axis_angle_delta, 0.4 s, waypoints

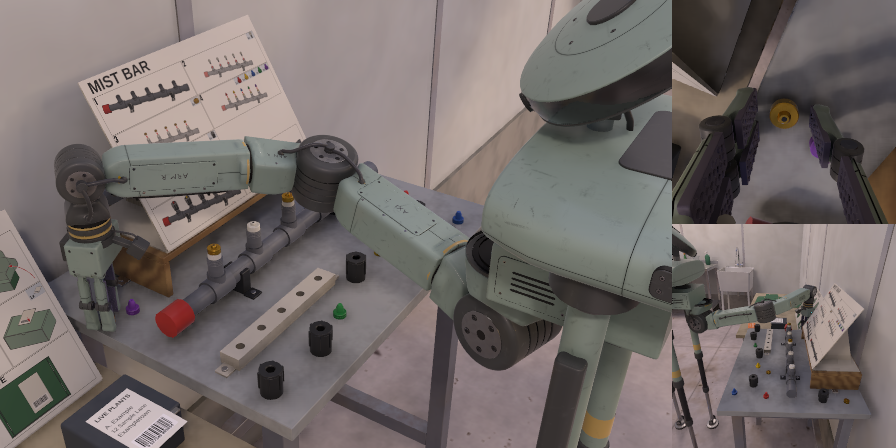R 812 195 24, -1 0 -100, 43 -90 0, 38. Base. Camera -32 819 798, 46 -71 -53, -84 -55 0

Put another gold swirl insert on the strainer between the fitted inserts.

position: 0.0 0.0 -0.6
